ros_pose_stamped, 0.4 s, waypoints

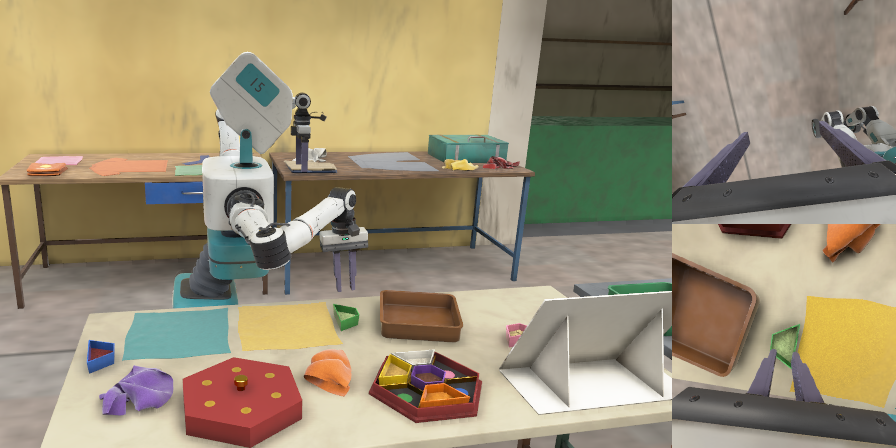R 320 -354 915, 8 0 -100, -100 3 -8, 28. L 332 496 1086, 0 0 -100, 0 -100 0, 128. Base. Camera -83 -1911 1606, 22 93 -30, 98 -22 4
right_pose: {position: {x: 0.3195, y: -0.3542, z: 0.9155}, orientation: {x: -0.697, y: 0.716, z: -0.028, w: 0.027}}
right_gripper: {position: 0.0280}
left_pose: {position: {x: 0.3316, y: 0.4963, z: 1.0855}, orientation: {x: 1.000, y: 0.000, z: 0.002, w: 0.000}}
left_gripper: {position: 0.1280}
base: {forward: 0.0000, left: 0.0000, turn_left: 0.000}

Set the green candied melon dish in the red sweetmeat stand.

right_pose: {position: {x: 0.3207, y: -0.3549, z: 0.9149}, orientation: {x: -0.697, y: 0.716, z: -0.026, w: 0.026}}
left_pose: {position: {x: 0.3334, y: 0.4962, z: 1.0847}, orientation: {x: 1.000, y: 0.000, z: 0.000, w: 0.000}}
base: {forward: -0.0165, left: 0.0000, turn_left: 0.000}
